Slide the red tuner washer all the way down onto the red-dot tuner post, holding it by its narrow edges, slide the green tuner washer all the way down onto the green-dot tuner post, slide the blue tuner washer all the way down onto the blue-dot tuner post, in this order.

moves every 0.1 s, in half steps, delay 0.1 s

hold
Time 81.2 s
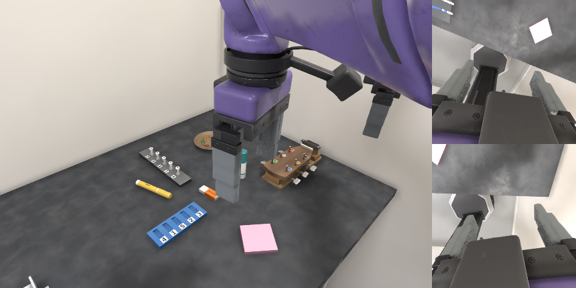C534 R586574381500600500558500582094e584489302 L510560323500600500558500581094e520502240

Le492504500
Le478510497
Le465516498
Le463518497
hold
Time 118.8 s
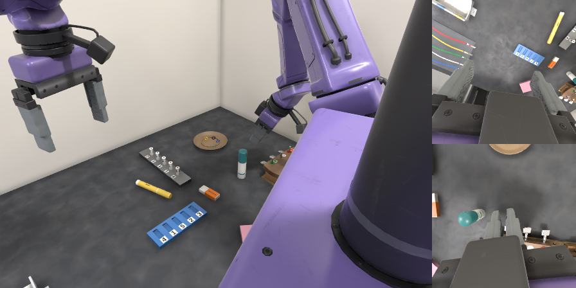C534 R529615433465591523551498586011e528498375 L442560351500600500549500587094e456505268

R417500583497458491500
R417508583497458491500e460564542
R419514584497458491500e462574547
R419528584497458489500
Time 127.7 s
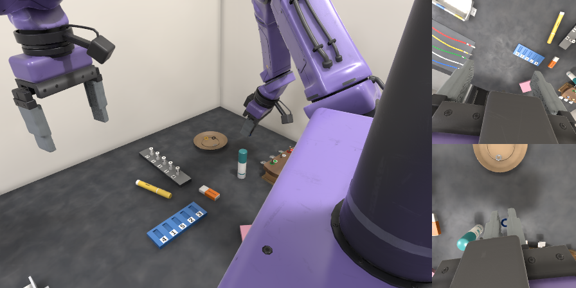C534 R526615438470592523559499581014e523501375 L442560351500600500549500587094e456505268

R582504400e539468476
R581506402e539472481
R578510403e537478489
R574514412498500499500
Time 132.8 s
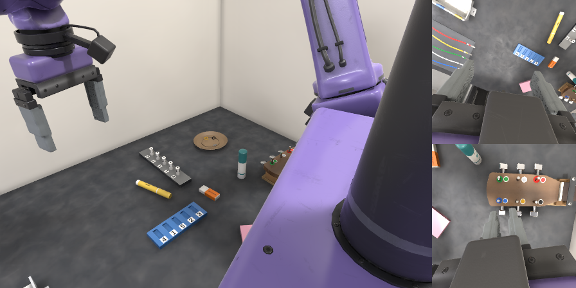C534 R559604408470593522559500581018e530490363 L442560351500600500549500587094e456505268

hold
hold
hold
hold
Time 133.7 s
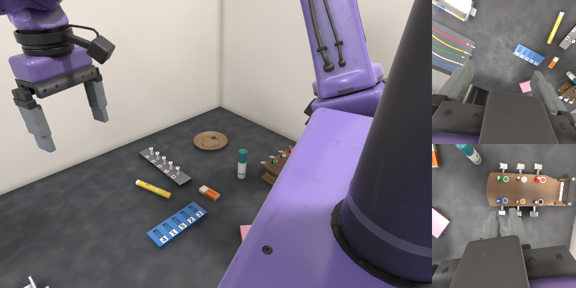C534 R559604408470593522559500581018e530490363 L442560351500600500549500587094e456505268

done
